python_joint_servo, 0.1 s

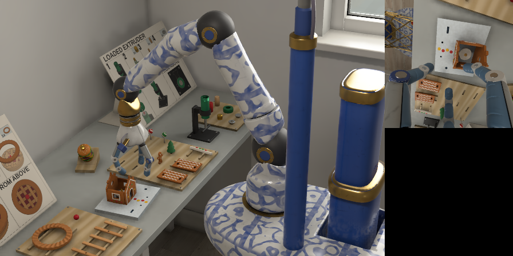R joints 0 22 8 111 -4 50 25, 467 45 95, -4 -1 -100, 97 -25 -4, 65, tips 0 -42 147, 35 20 147, -35 20 147. Torso joints 440. Base. Camera -475 1357 1085, 44 -76 -48, -88 -48 -4
arm.servo_j([0.008, 0.382, 0.144, 1.942, -0.072, 0.865, 0.428])
arm.gripper.move(0.065)
arm.move_thumb(0.000, -0.042, 0.147)
arm.move_index(0.035, 0.020, 0.147)
arm.move_middle(-0.035, 0.020, 0.147)
torso.move(0.440)
base.move(0.000, 0.000, 0.000)

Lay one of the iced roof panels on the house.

arm.servo_j([0.017, 0.362, 0.106, 1.981, -0.047, 0.834, 0.525])
arm.gripper.move(0.079)
arm.move_thumb(0.000, -0.048, 0.147)
arm.move_index(0.041, 0.024, 0.146)
arm.move_middle(-0.040, 0.023, 0.147)
